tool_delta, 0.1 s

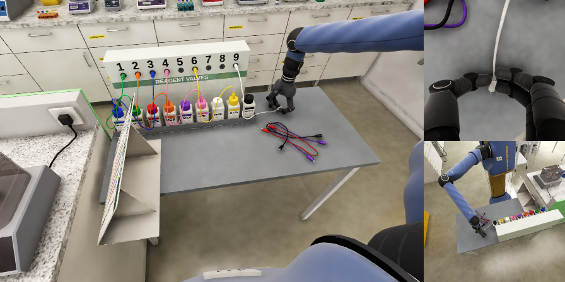R 341 704 797, 0 100 0, -61 0 79, 5, tips 0 -17 158, 15 9 160, -15 12 160. Base. Camera 1507, 0 77 64, 100 0 0

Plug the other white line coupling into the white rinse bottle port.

R500500500500500500495t500511494i500492495m500489495 B500500500
